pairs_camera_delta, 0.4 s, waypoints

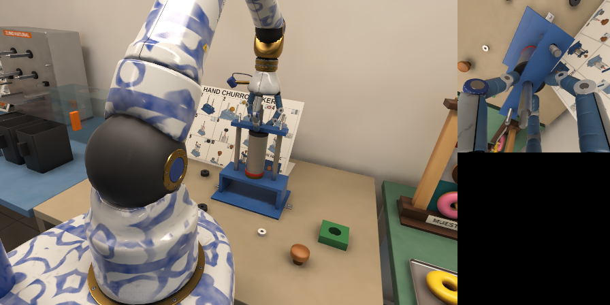R 91 -85 790, -5 90 43, 40 -38 83, 39, tips 0 -31 147, 23 13 146, -21 12 146. Base. Camera 511, 5 -90 -44

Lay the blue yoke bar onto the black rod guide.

position x=+0 y=+2 z=+1 grip=+3 thumb thumb_x=+0 thumb_y=-1 thumb_z=+0 index index_x=+1 index_y=+1 index_z=+0 middle middle_x=-1 middle_y=+1 middle_z=+0 | base forward=+0 left=+0 turn_left=+0.0
